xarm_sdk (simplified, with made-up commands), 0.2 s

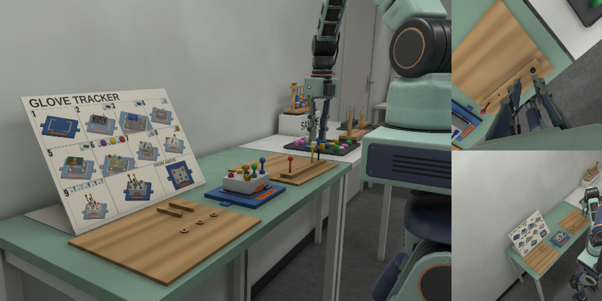R 370 -378 934, 1 1 -100, -50 -87 -1, 28. Base. Camera -53 812 1147, 54 -82 -22, -83 -55 1
arm.set_servo_cartesian([370.2, -378.3, 934.0, -179.3, -0.3, -29.7])
arm.set_gripper_position(173)
base.move(0.0, 0.0, 0.0)

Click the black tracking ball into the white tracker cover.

arm.set_servo_cartesian([369.0, -398.2, 915.0, -179.7, -0.8, -29.6])
base.move(0.0, -0.1, 0.0)
